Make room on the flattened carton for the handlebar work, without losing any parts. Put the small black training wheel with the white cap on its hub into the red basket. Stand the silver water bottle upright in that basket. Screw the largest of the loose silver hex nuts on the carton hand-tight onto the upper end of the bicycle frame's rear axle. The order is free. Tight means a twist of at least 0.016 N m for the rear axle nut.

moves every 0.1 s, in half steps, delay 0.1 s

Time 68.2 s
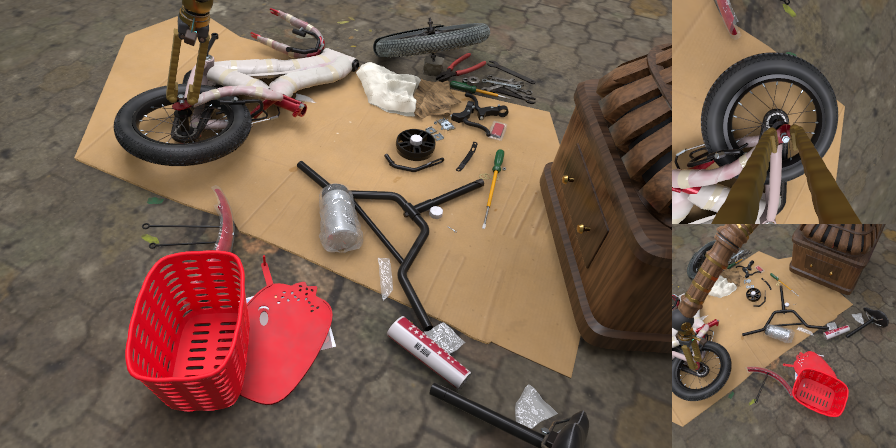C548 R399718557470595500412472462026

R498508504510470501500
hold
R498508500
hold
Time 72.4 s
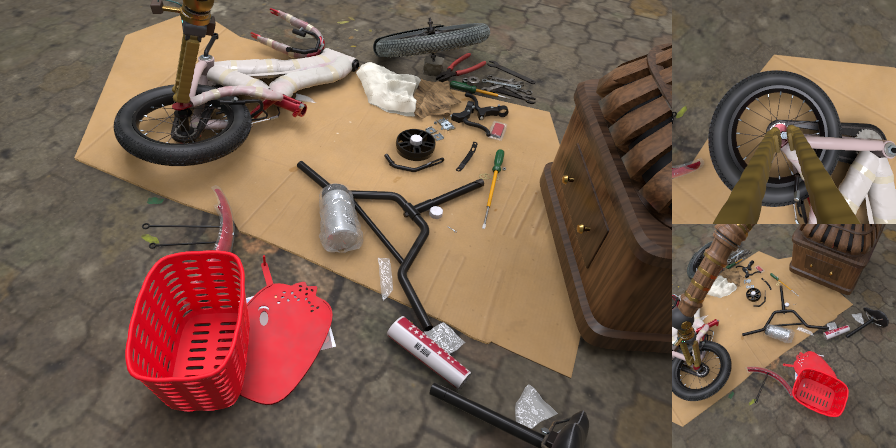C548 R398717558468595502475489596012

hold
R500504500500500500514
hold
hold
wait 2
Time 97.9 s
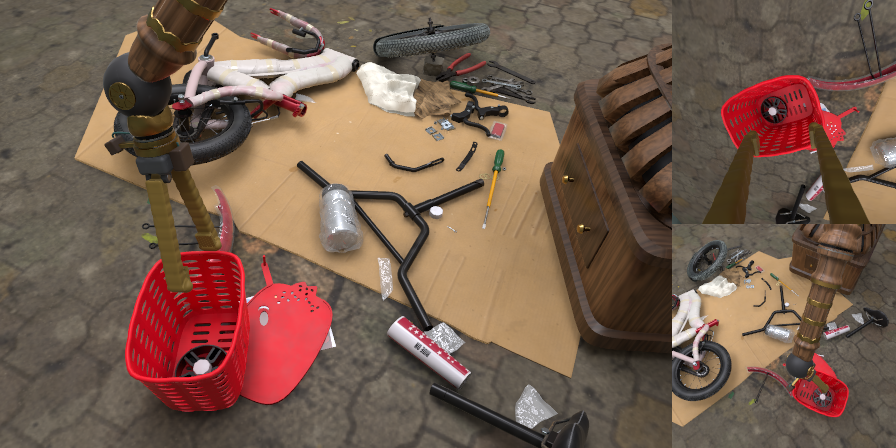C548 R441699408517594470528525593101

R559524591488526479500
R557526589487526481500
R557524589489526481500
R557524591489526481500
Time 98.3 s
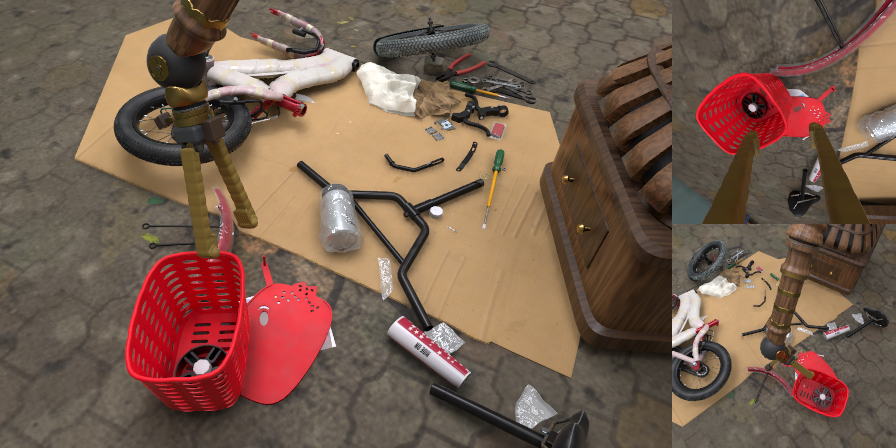C548 R453704427522588458549527583101

R557524591489526481500
R559526591487526481500
R557526589488526479500
R555524589489526481500
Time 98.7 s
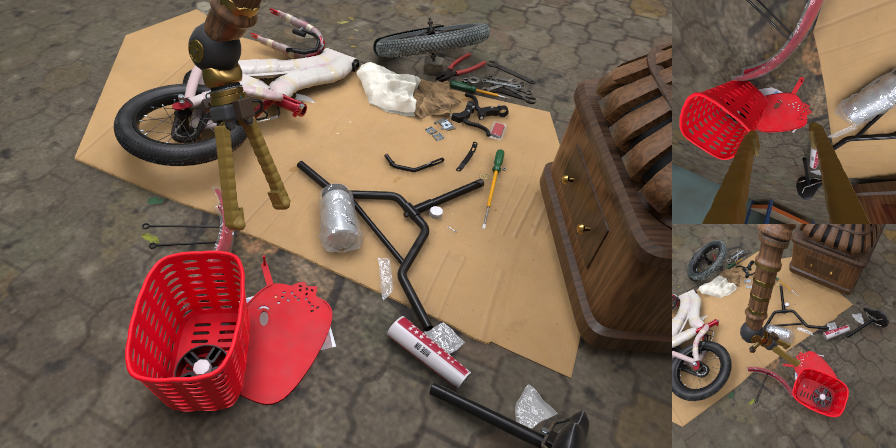C548 R465709447524581446568525568101

R557522589489526481500
R557524589489526481500
R557526589489526481500
R555524589489526481500
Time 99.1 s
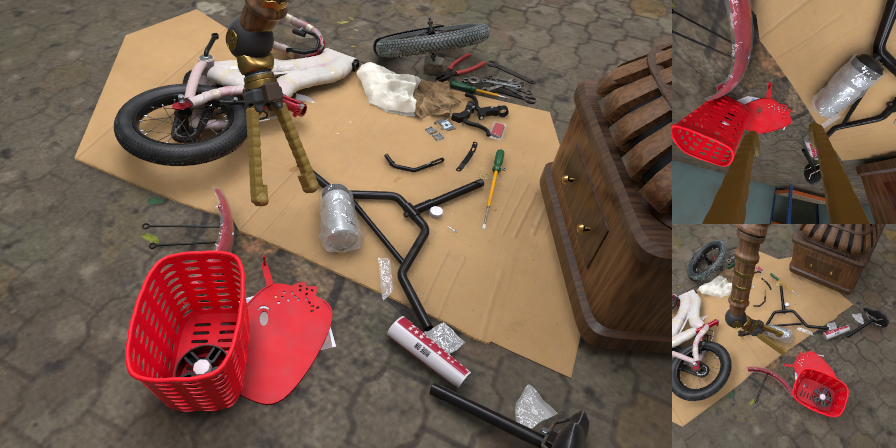C548 R477713466522574436583520552101

R557524591489526481500
R557524589487526483500
R555524591489526483500
R557526589489524481500
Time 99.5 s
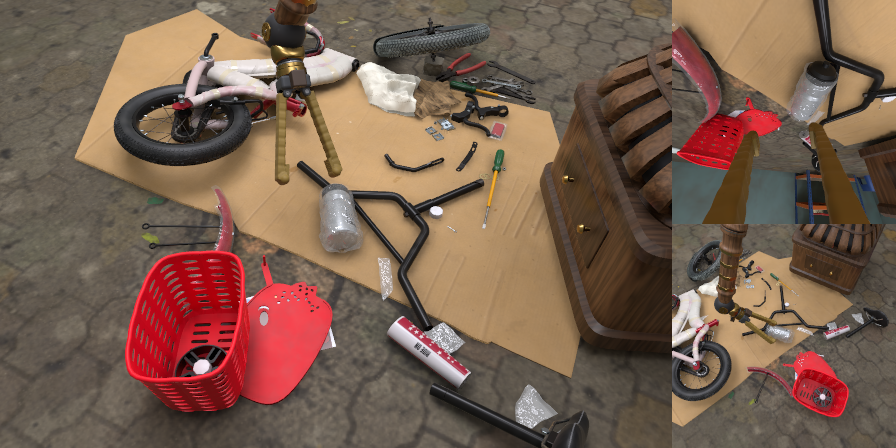C548 R488718486517566426594512533101

R555524587489524481500
R552528582489524483500
R539542563493518487500
R525552540495512492500
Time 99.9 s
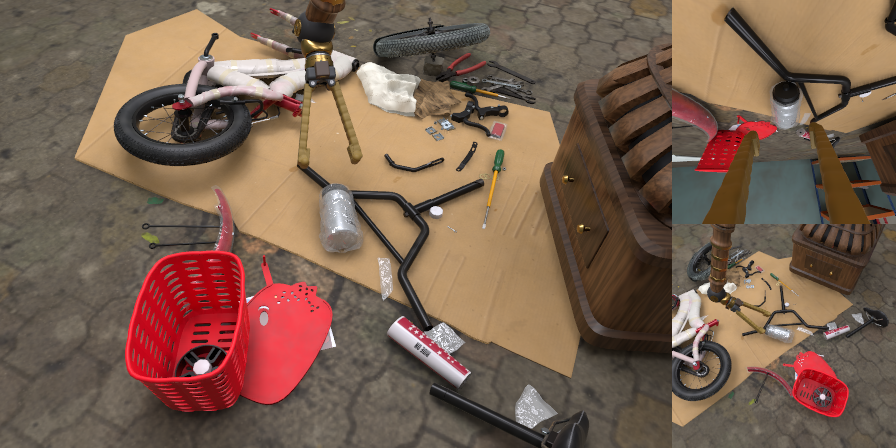C548 R498724503512558420599502516101

R513554517
R504544506
R498526500
hold
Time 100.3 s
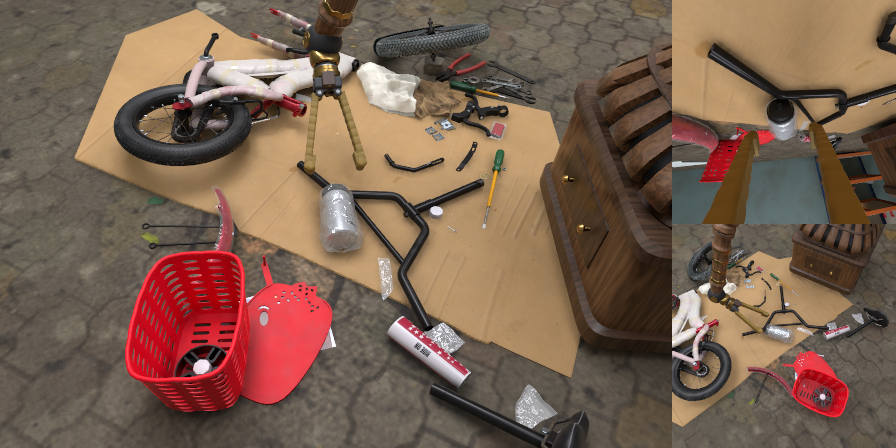C548 R500733505511557419599500514101

R498504500
hold
R500504498
R501514490
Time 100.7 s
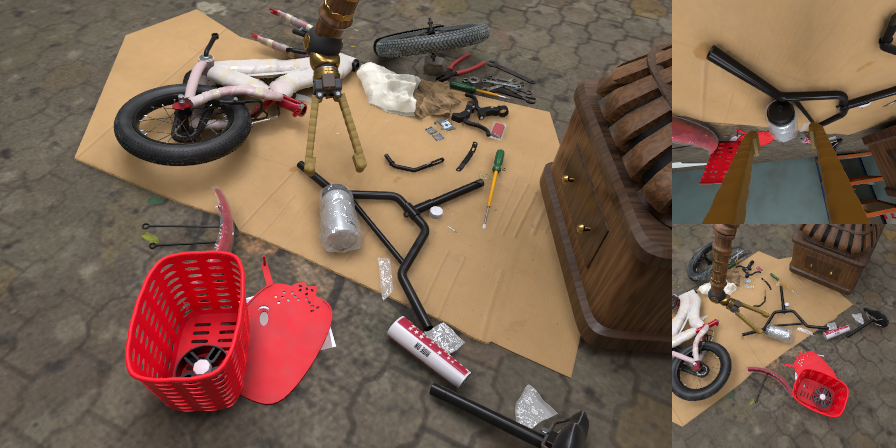C548 R500733505511557419599500514101

R502526476500502500500
R503538462
R501544456
R504548450
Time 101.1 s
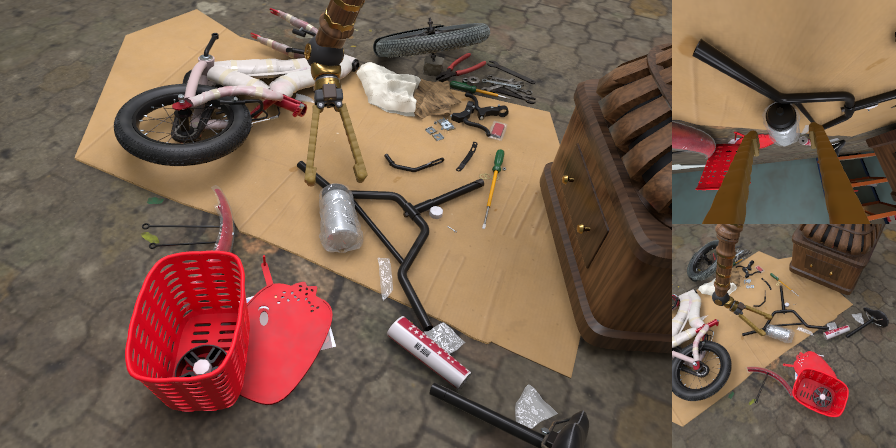C548 R500740498511557419599500513101

R504546450500502500500
R503540458
R505532466
R504522476
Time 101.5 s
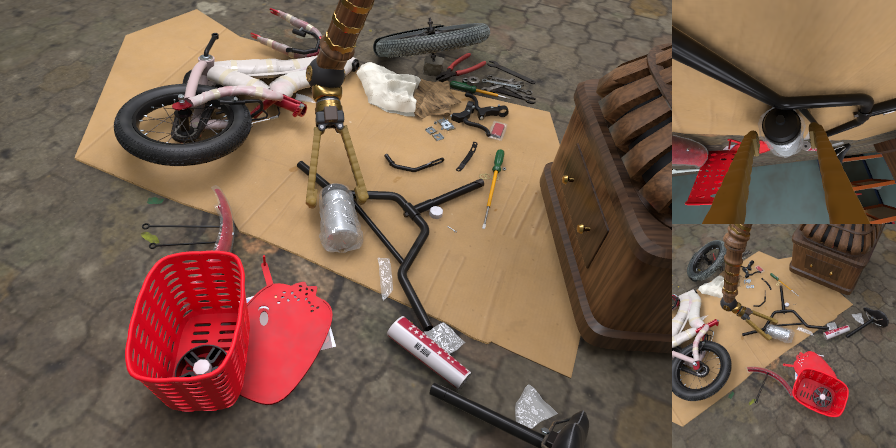C548 R501748488510557419599500513101

R501514484
hold
hold
hold
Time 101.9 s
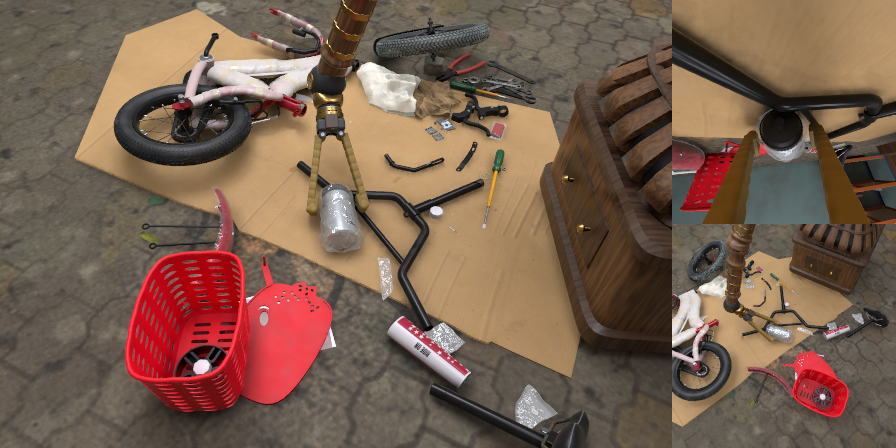C548 R502749486510557419599500512101

hold
hold
R500502500500500500461
hold
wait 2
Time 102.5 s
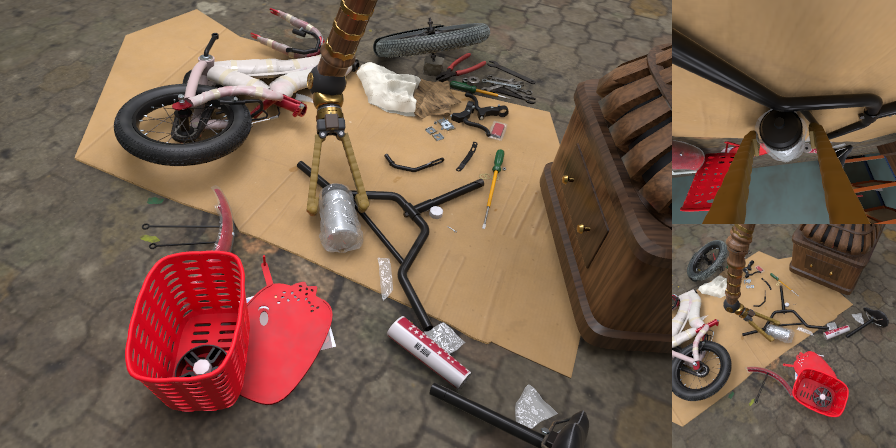C548 R502749486510558419599500512099

hold
hold
hold
hold
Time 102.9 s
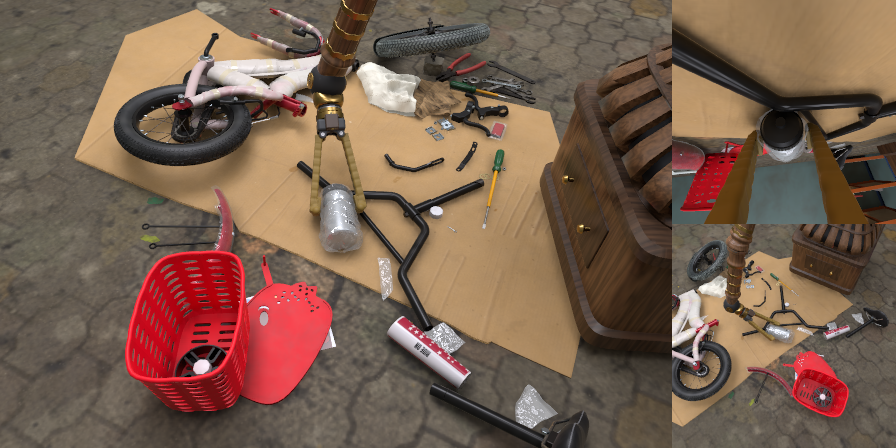C548 R502749486510558419599500512086

hold
hold
R500482500
R498460498
R492440495504500500500
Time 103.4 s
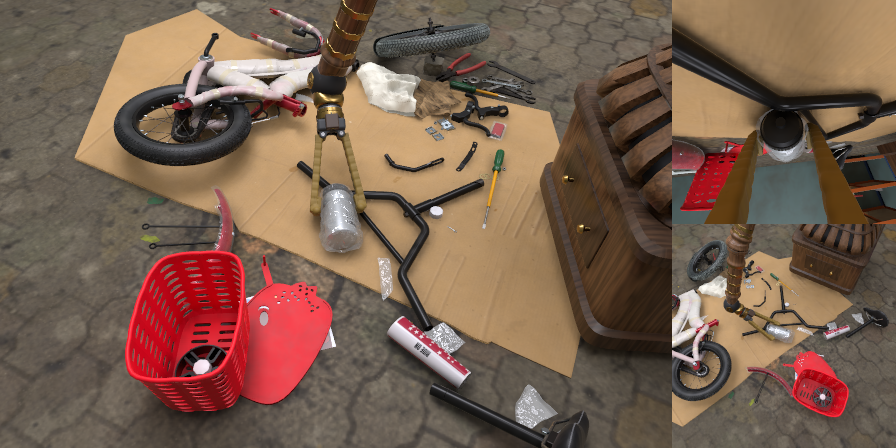C548 R502747486510558419599500512085

R489430487508498499500
R478420476516498495500
R469416463523496494500
R460418453531496492500
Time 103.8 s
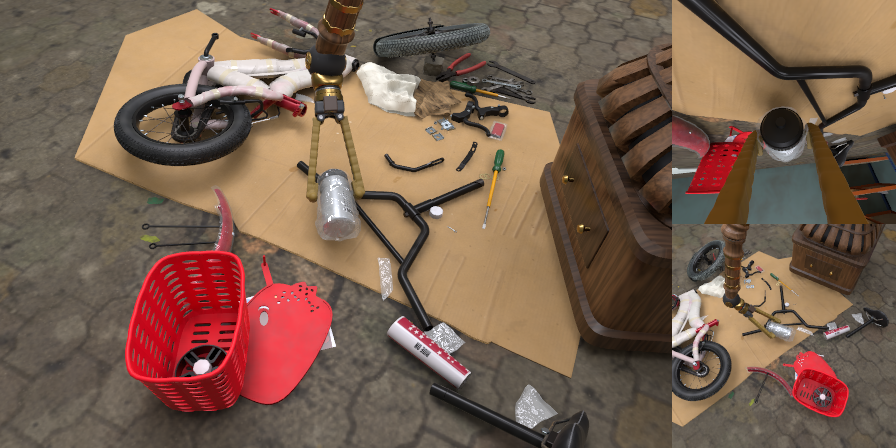C548 R499733484509563423599499511085

R454422448535496493500
R452426444537496491500
R450426444535496491500
R450426444535498493500
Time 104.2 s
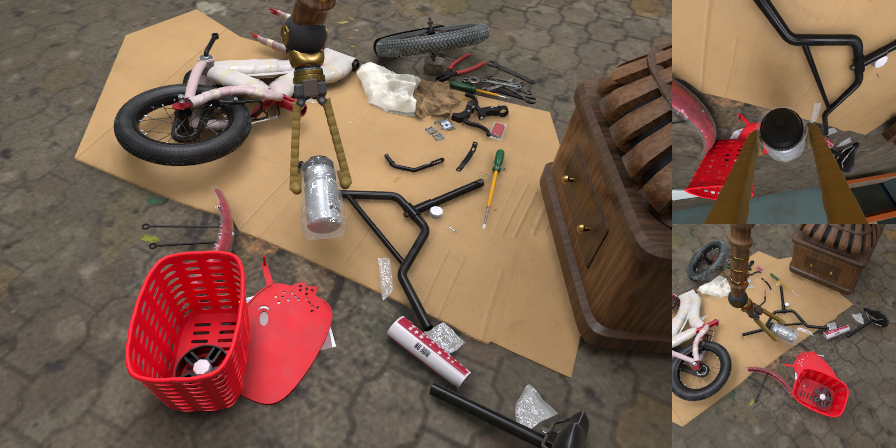C548 R489715471514581443599491512085

R452428446537498493500
R450428446537498495500
R450432444537496495500
R446438442537496495500
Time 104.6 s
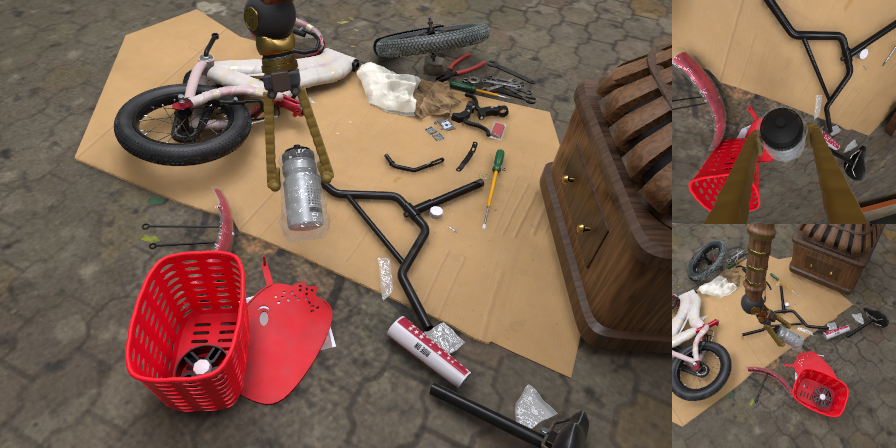C548 R479699459517592466598485510085

R445446437536496497500
R443454435536494501500
R441464433536494503500
R439474433538492507500
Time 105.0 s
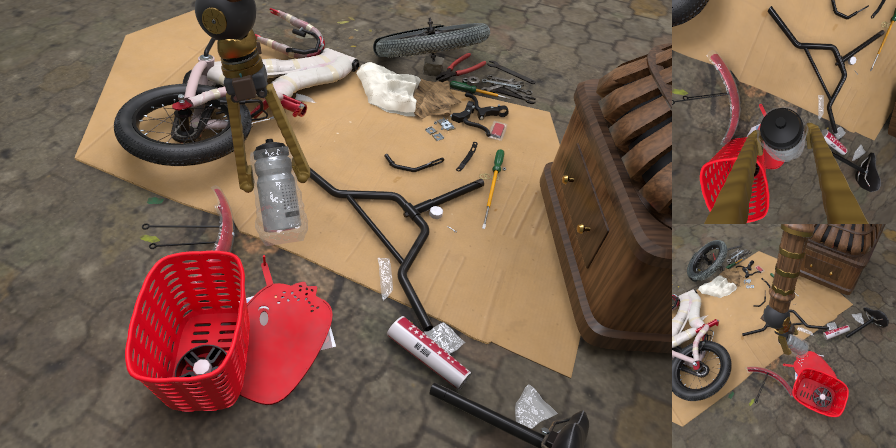C548 R468687445519598492598482509085

R437482431535490509500
R437488429535490511500
R435492429535490511500
R435494429535488511500
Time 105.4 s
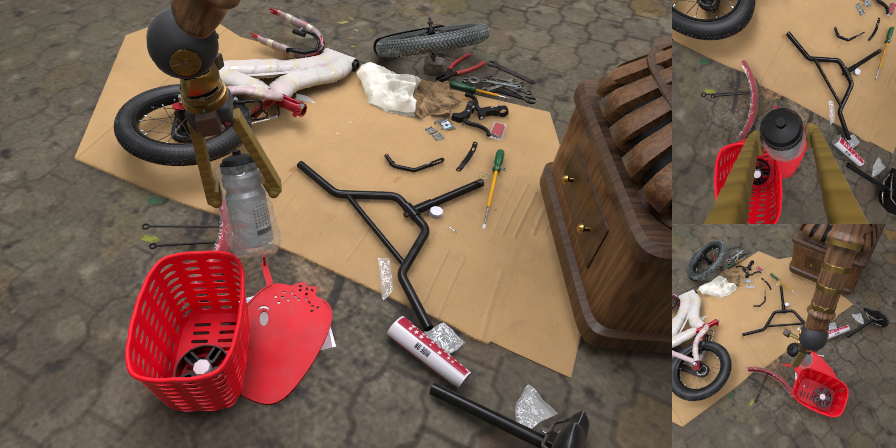C548 R455683430512598518598486511085

R437496431535488511500
R437494431533488511500
R441496433533490511500
R446496442529490510500
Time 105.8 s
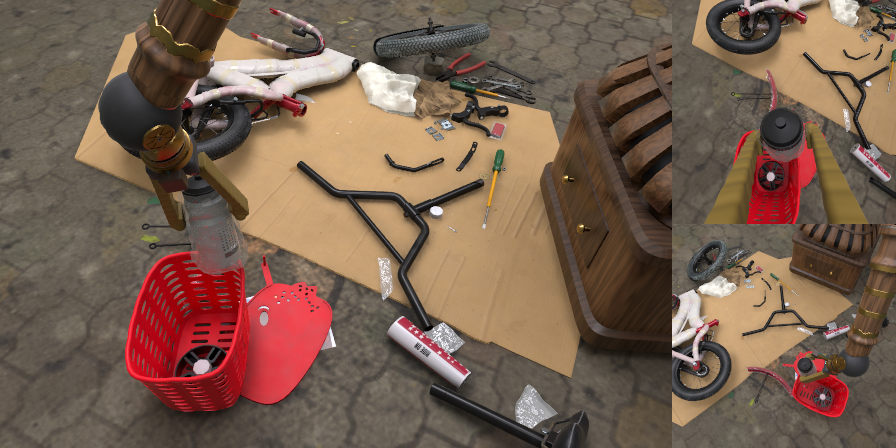C548 R441681415503591542598489516085

R456500450525490510500
R470510468517494507500
R483520481510496503500
R494518494504498500500
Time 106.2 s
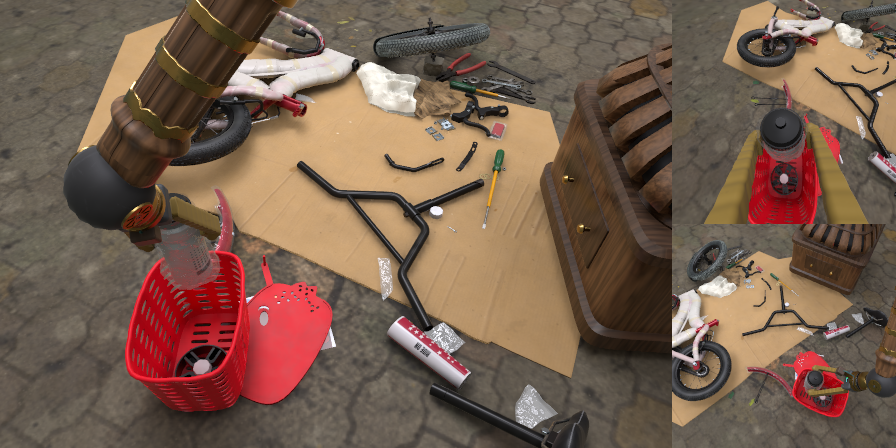C548 R434680406496584555598492519085

R498508498
hold
hold
R500502502500500500500
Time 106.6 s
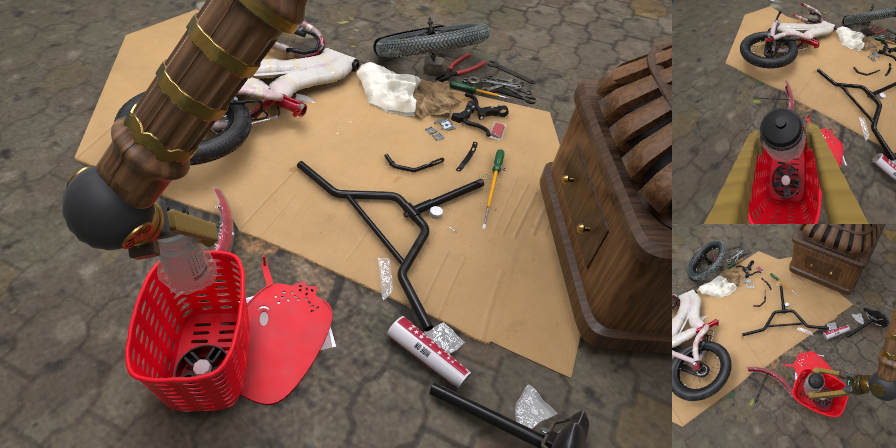C548 R433683404495582556598492520085

hold
R502512502
R504528502
R504548504
R504560504
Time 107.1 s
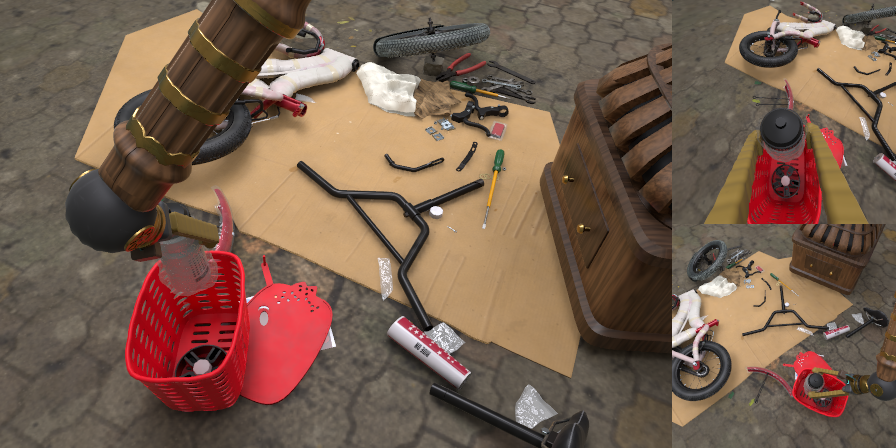C548 R433686405495582557598492520085

R506576504
R506586504500498502500
R508594505
R508596505
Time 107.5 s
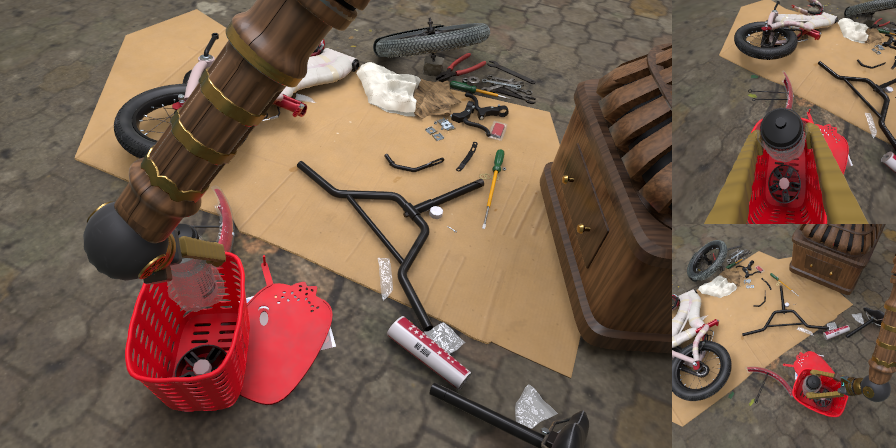C548 R434702406496582557598492520085

R508592505
R506584504
R504570502
R504558502
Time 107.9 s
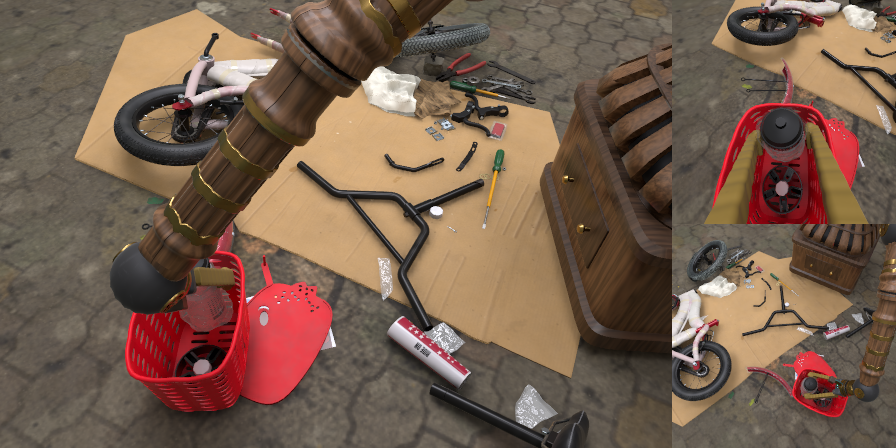C548 R436721407496582557598492520085

R504544500
R502532500
R500518500
R500508500
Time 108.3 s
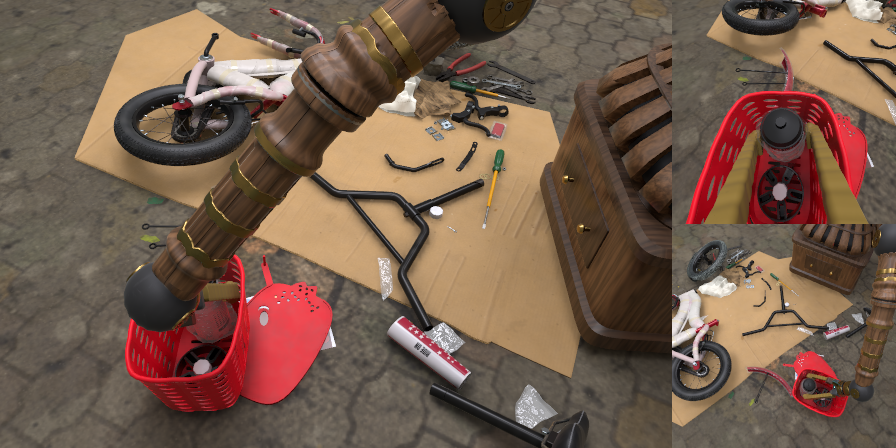C548 R436729407495582557598492520085

hold
hold
hold
R500504500
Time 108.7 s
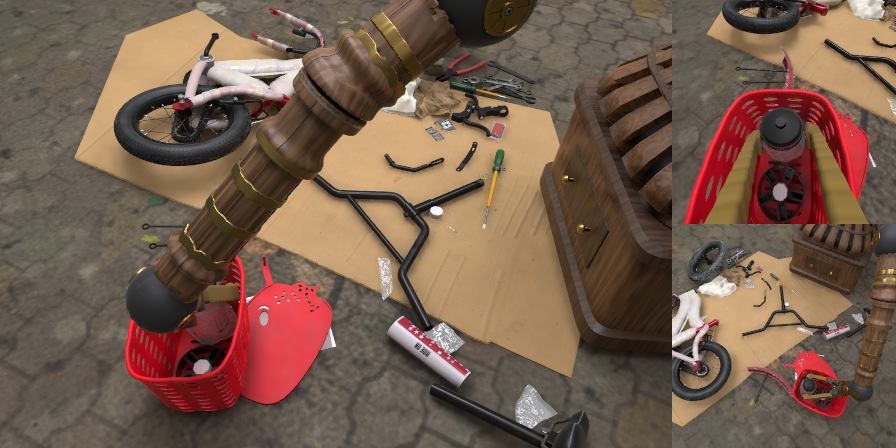C548 R436729407495582557598492521085

R500506500
R502510500
R502510500
R500510500
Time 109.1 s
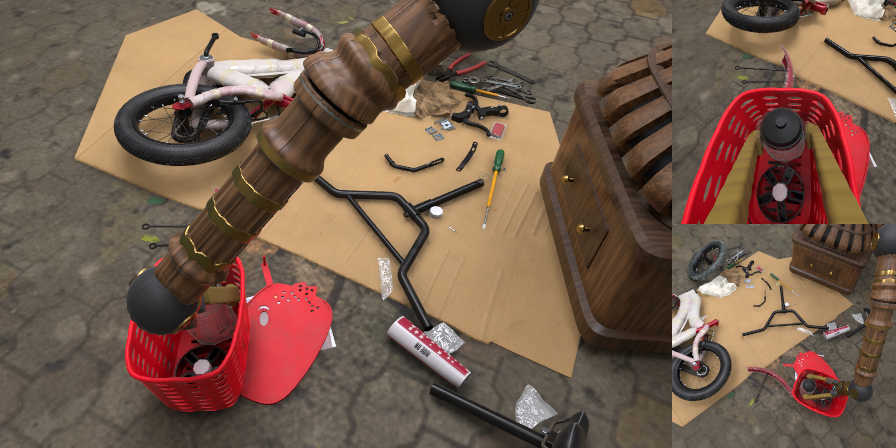C548 R437731407495582557598492520085

R500510500
R500510500
R500510500
R500510500
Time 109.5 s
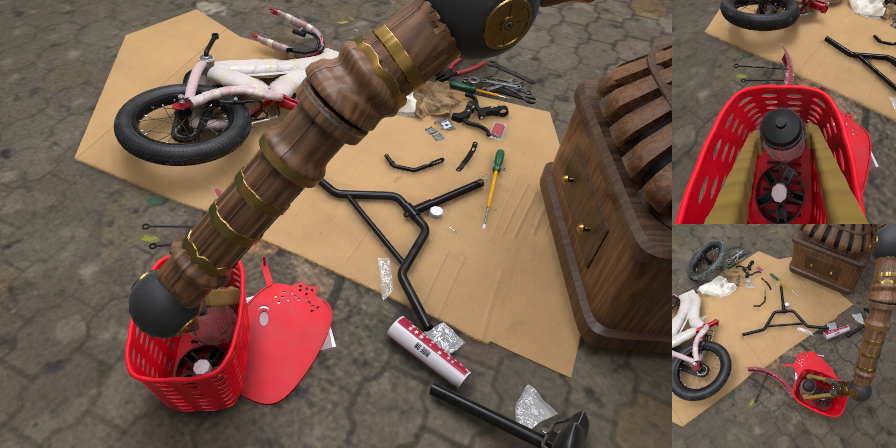C548 R437733407495582557598492520085

R502510502
R500512500
R500502500
hold
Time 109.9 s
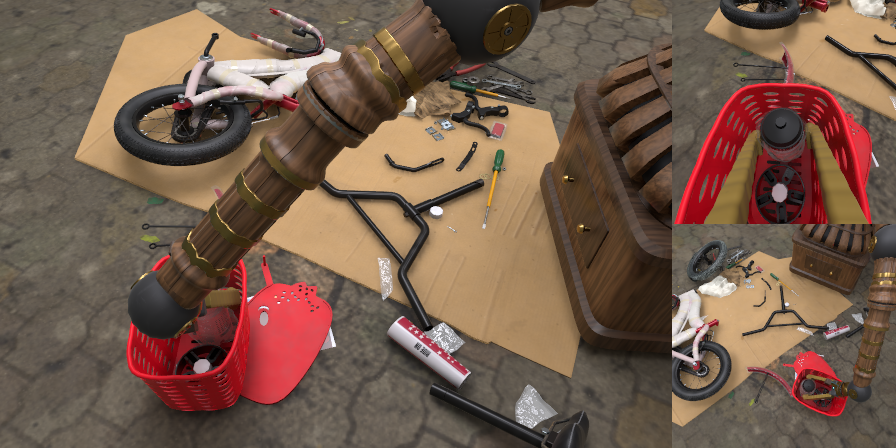C548 R437733407495582557598492520085

hold
hold
hold
hold
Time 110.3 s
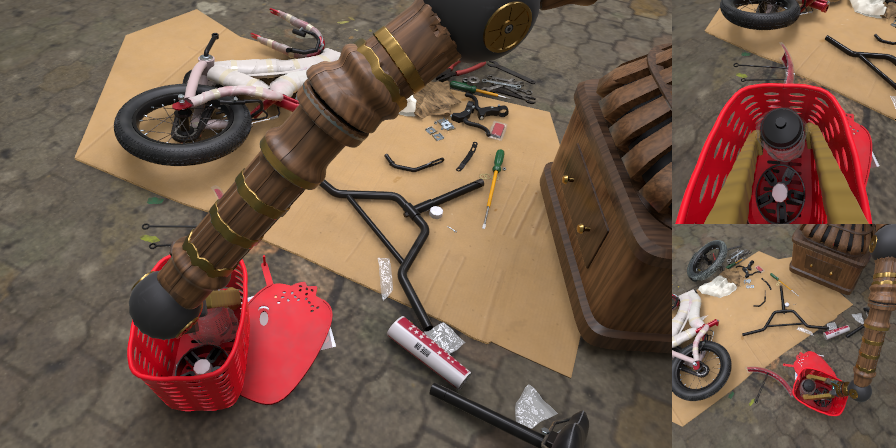C548 R437733407495582556598492520085

R500502502500500500513
hold
hold
hold
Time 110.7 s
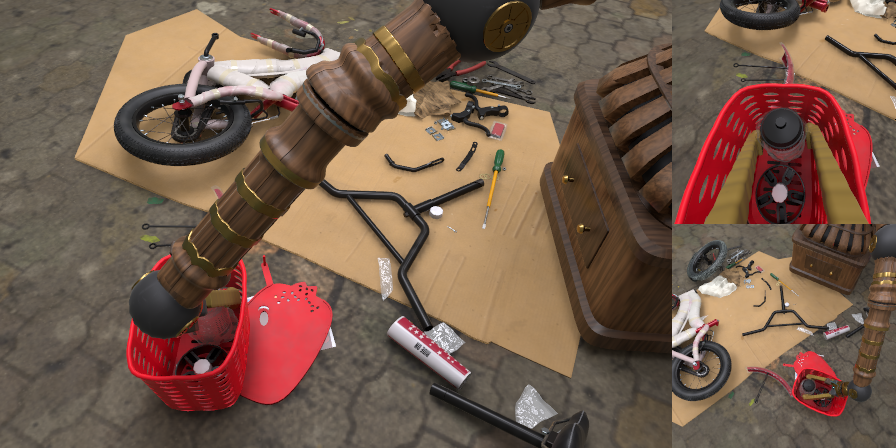C548 R437733407495582556598492520087

hold
hold
hold
hold
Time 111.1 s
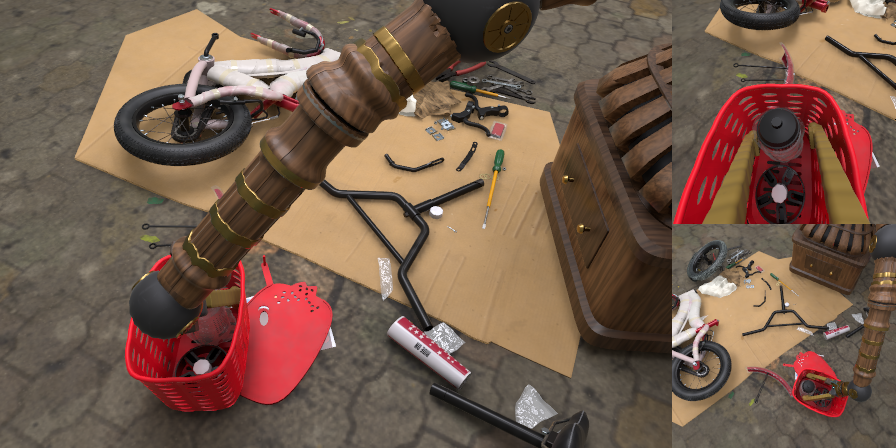C548 R437733407495582557598492520098

hold
R500494496
R501482490
R501466482
R502452478
R502438472
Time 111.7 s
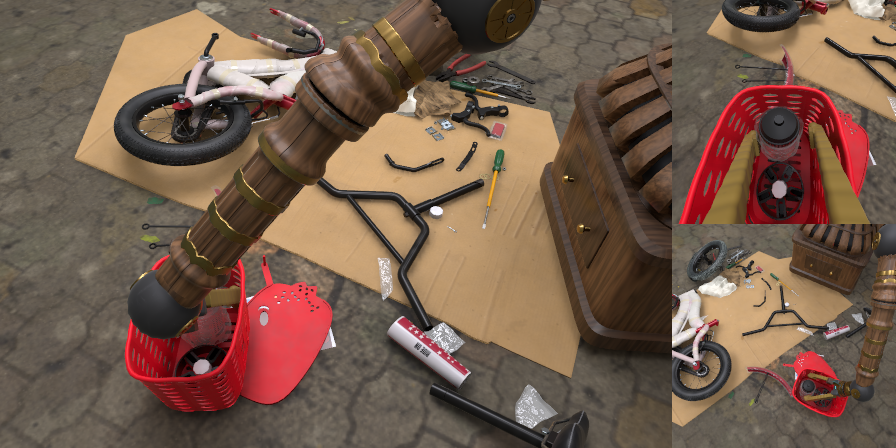C548 R437728404494582557598493521098

R503426468
R503414466
R502408470
R500404474
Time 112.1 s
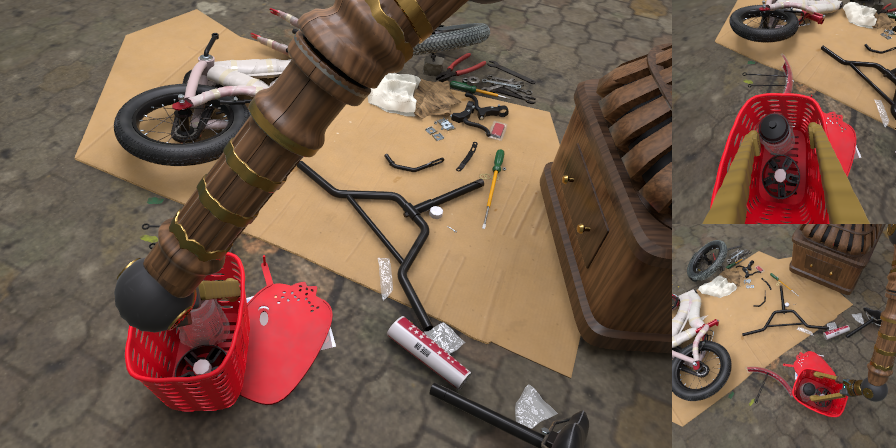C548 R438711397493582557598493521098

R502404478
R501412482
R501424484
R501440488
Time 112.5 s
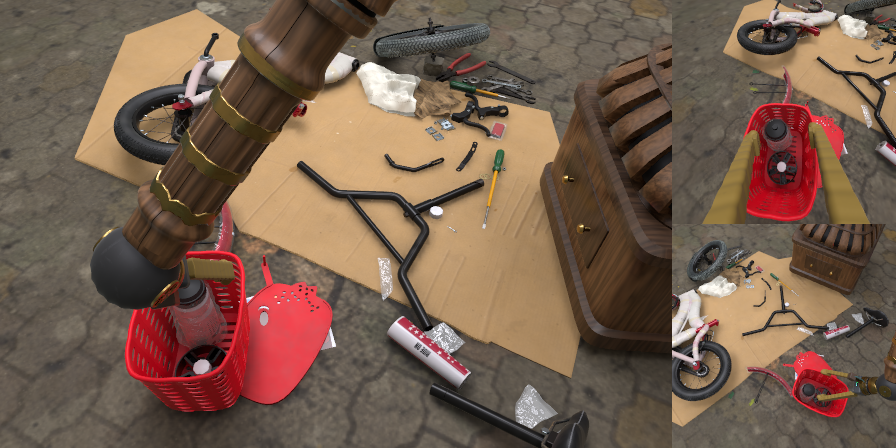C548 R438693393493582556598493521098

R499452492
R500474496
hold
hold
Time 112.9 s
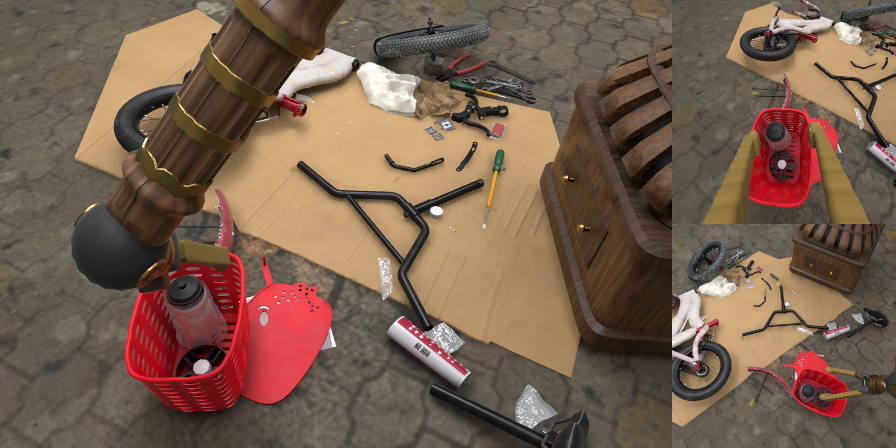C548 R438683391494582556598493521098

hold
hold
hold
hold
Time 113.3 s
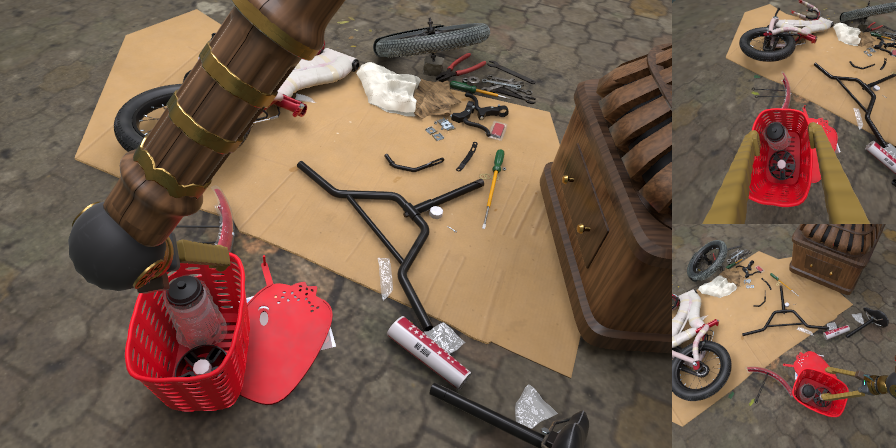C548 R438683391495582557598492520098

hold
hold
hold
hold
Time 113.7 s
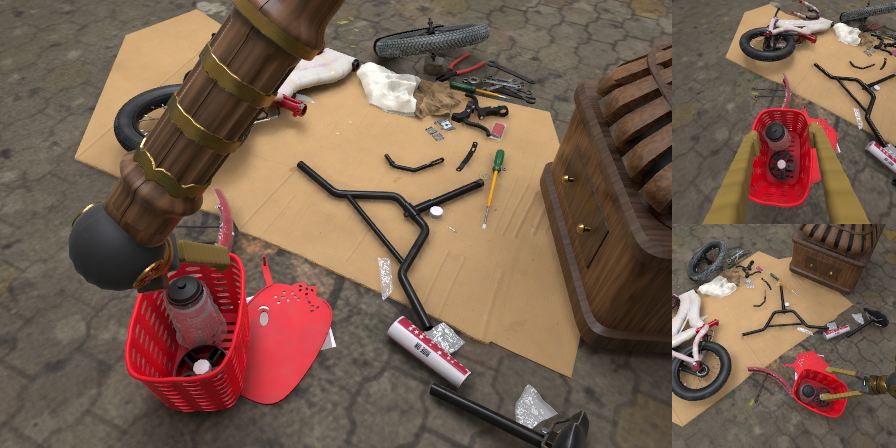C548 R438683391495582557598492520098

hold
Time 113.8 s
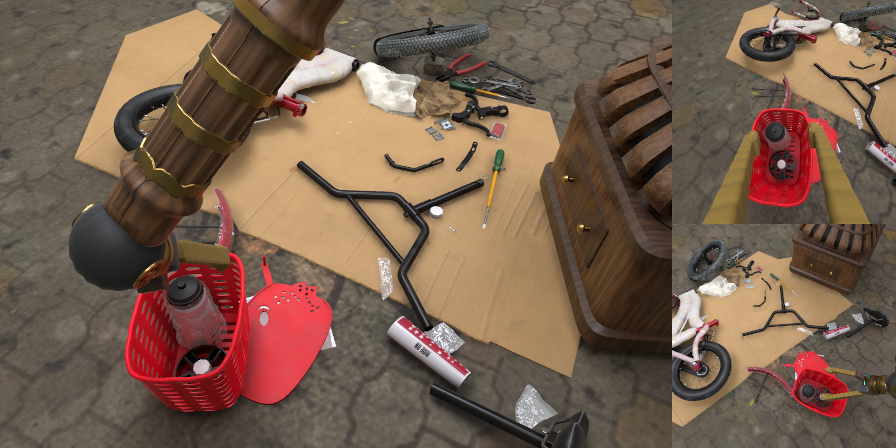C548 R438683391495582557598492520098

hold
hold
hold
hold
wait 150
done
